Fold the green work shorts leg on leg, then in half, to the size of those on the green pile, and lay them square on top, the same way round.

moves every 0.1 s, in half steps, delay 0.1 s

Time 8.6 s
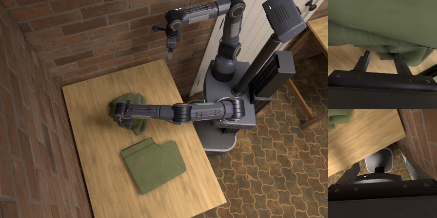C567 R524787461500600500504500600110e598726486 L462859373500600500593499464056e537781364

hold
L502500499
hold
hold
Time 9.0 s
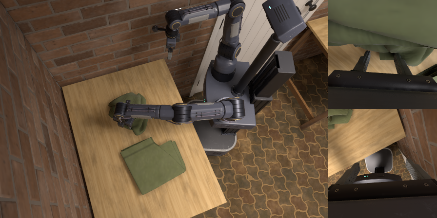C567 R524787461500600500504500600110e598727486 L462859373501600500593499464056e537780364

hold
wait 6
L503494501
L503488501
L503484501
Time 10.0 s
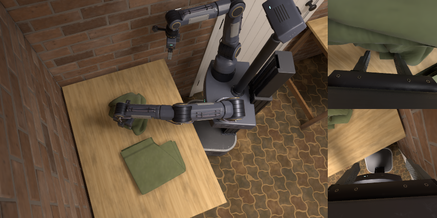C567 R524787461500600500504500600110e598727486 L462858373501600500593499464056e537780364

L502482499
L496486495
L492490490
L496498493
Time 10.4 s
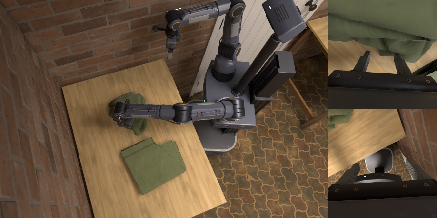C567 R524787461500600500504500600110e598727486 L461855372500600500593500464056e537780364

L499506498
L502512499
L502514499
hold
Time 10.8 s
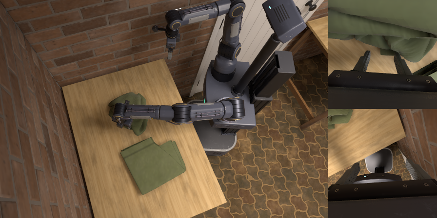C567 R524787461500600500504500600110e598727486 L460858372500600500593500464056e536781364

L503502501
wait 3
L502500499
L502502499
L503504501
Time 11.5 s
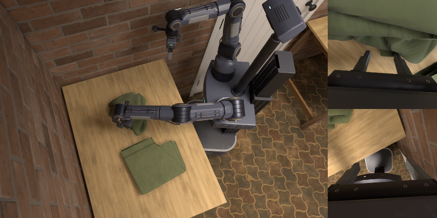C567 R524787461500600500504500600110e598727486 L460858371500600500593500464056e536782364

L503504501
L503504501
L502504499
L503504501
